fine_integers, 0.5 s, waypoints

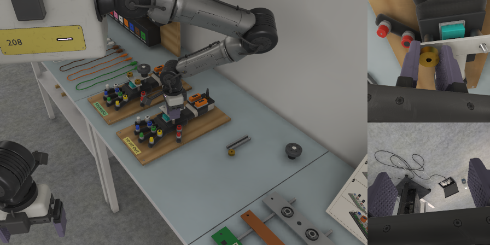R 517 13 336, 0 0 -100, 0 100 0, 94. L -78 338 95, 0 0 -100, -98 -18 0, 24. Base. Camera 936 260 958, -74 8 -67, 12 99 -1
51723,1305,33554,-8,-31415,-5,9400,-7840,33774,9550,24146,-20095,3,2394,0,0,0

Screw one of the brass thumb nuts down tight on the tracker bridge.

51764,1298,33575,-8,-31419,-3,9400,-7799,33708,9595,26203,-17337,17,3894,-15,-12,-1
